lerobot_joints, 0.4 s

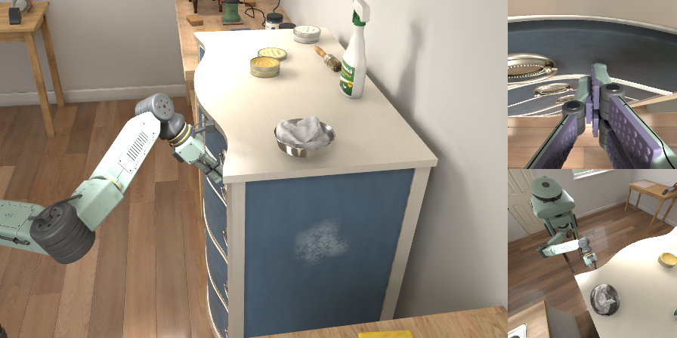R joints 47 104 -70 104 -105 87 59, 826 58 1019, 61 -1 -79, -1 -100 1, 0. Torso joints 591. Camera 719 -1046 1780, 15 82 -56, 99 -16 2
{"j1.pos": 46.7, "j2.pos": 103.6, "j3.pos": -69.8, "j4.pos": 104.4, "j5.pos": -104.6, "j6.pos": 86.9, "j7.pos": 59.1, "grip.pos": 0, "t1.pos": 590.8}

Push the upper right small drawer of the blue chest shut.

{"j1.pos": 46.2, "j2.pos": 103.5, "j3.pos": -70.2, "j4.pos": 103.2, "j5.pos": -105.0, "j6.pos": 86.3, "j7.pos": 58.4, "grip.pos": 0, "t1.pos": 590.9}
